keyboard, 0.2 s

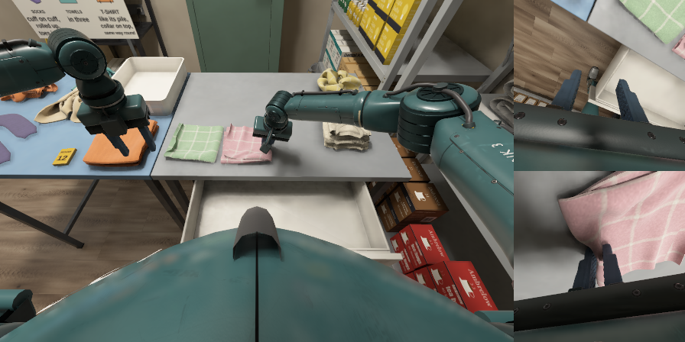R 34 509 511, -13 93 34, -99 -16 6, 11. L -279 358 342, 0 100 0, 97 0 26, 50. Base. Head 0 53. Camera 1348, 0 79 61, 100 0 0

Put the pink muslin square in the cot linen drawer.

R> a1 r11 x4
